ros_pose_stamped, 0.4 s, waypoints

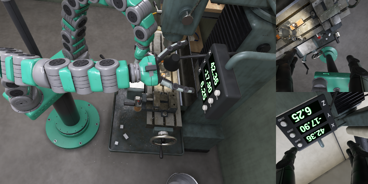R 797 60 1481, 72 69 7, -65 64 42, 126, tips 0 -75 146, 12 74 147, -12 74 147. L 559 214 1161, 0 0 -100, 0 -100 0, 126, tips 0 75 145, 12 -74 147, -12 -74 147. Camera 856 -363 1922, -24 49 -84, 82 56 9
right_pose: {position: {x: 0.7971, y: 0.0597, z: 1.4805}, orientation: {x: -0.114, y: 0.673, z: 0.411, w: 0.605}}
right_gripper: {position: 0.1261}
right_thumb: {thumb_x: 0.0000, thumb_y: -0.0749, thumb_z: 0.1456}
right_index: {index_x: 0.0115, index_y: 0.0737, index_z: 0.1467}
right_middle: {middle_x: -0.0115, middle_y: 0.0737, middle_z: 0.1467}
left_pose: {position: {x: 0.5590, y: 0.2138, z: 1.1612}, orientation: {x: -1.000, y: 0.000, z: 0.000, w: 0.000}}
left_gripper: {position: 0.1261}
left_thumb: {thumb_x: 0.0000, thumb_y: 0.0752, thumb_z: 0.1454}
left_index: {index_x: 0.0115, index_y: -0.0741, index_z: 0.1465}
left_middle: {middle_x: -0.0115, middle_y: -0.0741, middle_z: 0.1465}

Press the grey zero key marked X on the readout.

right_pose: {position: {x: 0.8023, y: 0.0644, z: 1.4858}, orientation: {x: -0.115, y: 0.662, z: 0.414, w: 0.614}}
right_index: {index_x: 0.0115, index_y: 0.0736, index_z: 0.1468}
right_middle: {middle_x: -0.0115, middle_y: 0.0736, middle_z: 0.1468}
left_pose: {position: {x: 0.5590, y: 0.2139, z: 1.1612}, orientation: {x: -1.000, y: 0.000, z: 0.000, w: 0.000}}
